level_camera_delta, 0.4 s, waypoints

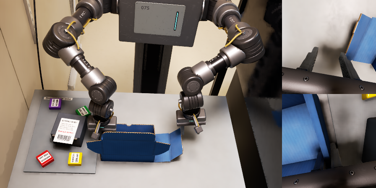R -96 1168 746, 0 100 0, -100 0 0, 9. L 262 1107 747, 15 99 0, -99 15 0, 52. Base. Camera 1191, 4 76 65, 100 -5 0

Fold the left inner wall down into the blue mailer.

R499507500500500500496 L459477499500500511501 B500500500
